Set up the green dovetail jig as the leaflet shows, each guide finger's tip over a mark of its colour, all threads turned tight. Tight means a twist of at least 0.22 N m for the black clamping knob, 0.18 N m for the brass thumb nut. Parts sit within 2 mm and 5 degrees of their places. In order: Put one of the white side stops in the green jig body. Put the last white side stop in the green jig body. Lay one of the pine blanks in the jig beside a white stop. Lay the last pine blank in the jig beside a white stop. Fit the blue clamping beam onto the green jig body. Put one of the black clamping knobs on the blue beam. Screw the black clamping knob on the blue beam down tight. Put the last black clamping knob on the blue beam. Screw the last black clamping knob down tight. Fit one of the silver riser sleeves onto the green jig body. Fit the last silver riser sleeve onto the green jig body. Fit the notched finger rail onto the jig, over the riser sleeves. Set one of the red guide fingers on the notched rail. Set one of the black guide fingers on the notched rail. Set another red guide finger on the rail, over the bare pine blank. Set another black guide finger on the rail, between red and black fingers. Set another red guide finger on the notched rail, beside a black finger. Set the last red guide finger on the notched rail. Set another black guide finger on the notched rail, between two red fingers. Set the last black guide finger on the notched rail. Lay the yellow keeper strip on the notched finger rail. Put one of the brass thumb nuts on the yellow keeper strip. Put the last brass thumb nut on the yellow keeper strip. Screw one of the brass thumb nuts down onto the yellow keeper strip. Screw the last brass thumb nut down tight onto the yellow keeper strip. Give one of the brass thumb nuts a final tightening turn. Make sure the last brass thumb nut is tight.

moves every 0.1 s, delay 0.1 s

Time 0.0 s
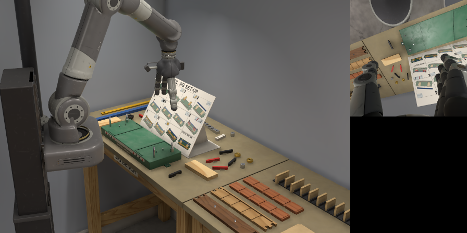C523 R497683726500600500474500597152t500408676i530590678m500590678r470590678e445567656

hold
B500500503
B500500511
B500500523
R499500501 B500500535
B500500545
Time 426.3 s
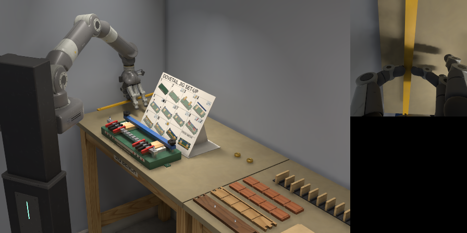C523 R440744871502600499566498425012t500480658i530598676m500516660r470598675e402621796

R481477454500492500500
R482477454499492500500
R482478455499492500500
R481478455499493499500e492462468
R482478454500495499500e491464466
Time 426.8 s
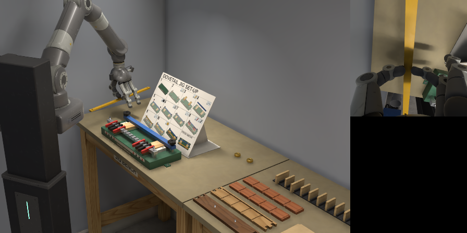C523 R430732846503600501576498435012t500480658i530598676m500516660r470598675e396594781

R484479453500499500500
R484482453499507501500
R486485454499514501500
R490488456500519500500
R493491459500522500500
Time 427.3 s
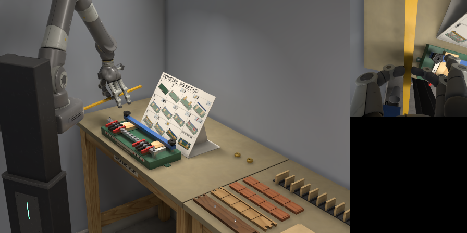C523 R421721820504600502572499431012t500480658i530598676m500516660r470598675e390576762

R497494463500523501500
R502497466500523501500
R508500468500523501500
R514502470501523500500
R518503472501523500500
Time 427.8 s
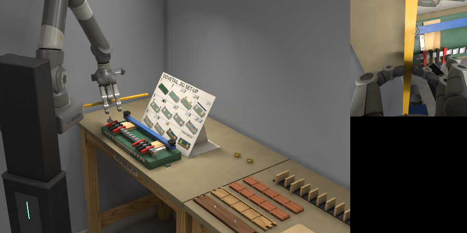C523 R421719800504600502536501407012t500480658i530598676m500516660r470598675e386569750

R519505473500523501500
R519505473500523501500
R519505472501522500500
R519505472501522500500
R519505472501522500500
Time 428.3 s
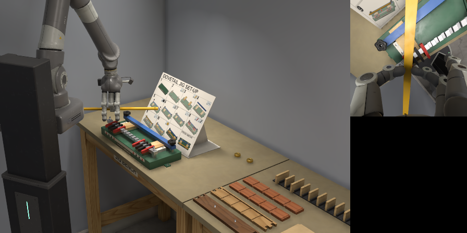C523 R431721784504600503492503400012t500480658i530598676m500516660r470598675e390568747

R518505473501522500500
R519505472501523500500
R519505472501523500500
R519505472500522500500
R518504474500521500500e515502497
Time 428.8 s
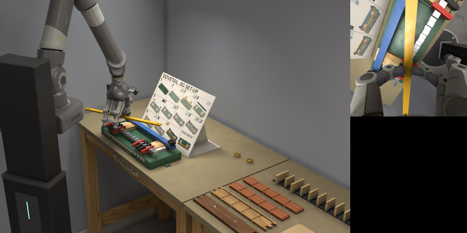C523 R442724768505600504449505414012t500480658i530598676m500516660r470598675e396569746

R516504476501520500500e516502496
R514506479501516500500e514503499
R511508484501513500500e513505501
R507509490500509500500
R504509494500505500500
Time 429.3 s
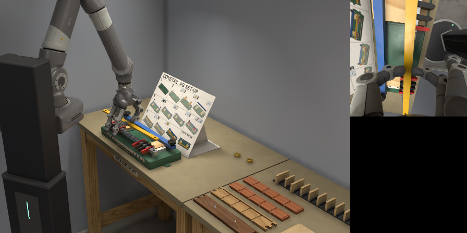C523 R451728756505600504423506437012t500480658i530598676m500516660r470598675e404571745

R502509497
R500508499500501500500
R500505500
R500501500
hold
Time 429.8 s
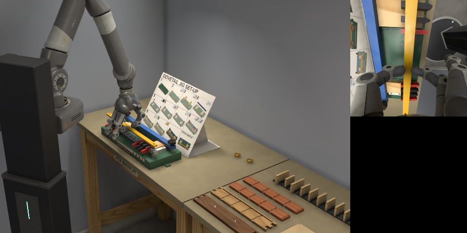C523 R452733755505600503420506441012t500480658i530598676m500516660r470598675e409573747

hold
R500500500
R500502500
R500503500
R500503500
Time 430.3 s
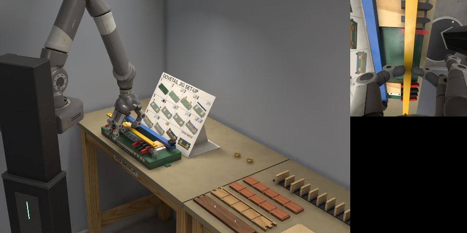C523 R452733754505600503420506441012t500480658i530598676m500516660r470598675e410573747

R500503500
R500502500501500499500
R500501500
hold
hold
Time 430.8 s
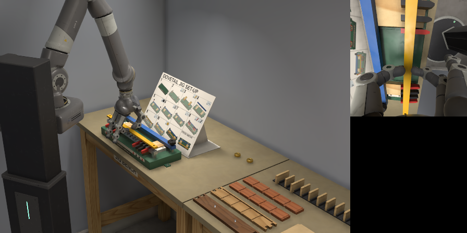C523 R452735755506600504420507441012t500480658i530598676m500516660r470598675e412574747

R500504500
R500509500
R500510500
R500507500
R500503499
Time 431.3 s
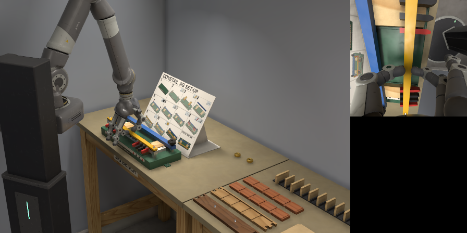C523 R452738755506600504420507441012t500480658i530598676m500516660r470598675e415576747

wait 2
R500502500t500508495m500487493
Rt500499500m500499500
Rt500498500m500501500
Rt500497500m500503500
Rt500496500m500504500
